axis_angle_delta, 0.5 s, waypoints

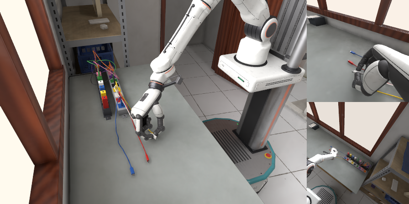R 705 279 37, -11 45 -89, 97 26 1, 0, tips 24 53 154, 26 78 157, 9 62 95, -14 59 85, -30 57 77. Base. Camera 882 820 651, -25 -76 -61, -95 31 0

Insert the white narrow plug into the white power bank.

position: 1.1 -3.4 7.1; rotation: -0.42 -0.82 -0.39 12.9; thumb: 0.2 1.4 -0.7; index: 0.3 -1.3 -0.8; middle: 0.0 0.2 -0.5; ring: -0.1 0.2 -0.5; little: 0.0 0.1 -0.4
base: 0.0 0.0 0.0
